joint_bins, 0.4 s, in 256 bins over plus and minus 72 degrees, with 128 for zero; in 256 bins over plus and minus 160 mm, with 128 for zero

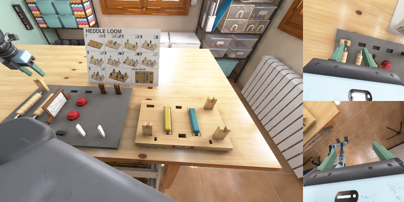R joints 16 114 26 122 -58 95 -141, 326 -378 270, 0 0 -100, 0 -100 0, 110. L joints 121 90 -95 67 88 -79 -3, 403 755 134, 30 11 -95, 35 -94 0, 54. Torso joints 469. Base. Head 24 45. Camera 146 33 471, 65 29 -71, 40 -91 0

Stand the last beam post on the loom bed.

127 128 128 128 128 127 128 255 133 123 112 113 137 137 117 126 129 128 128 128 128 128
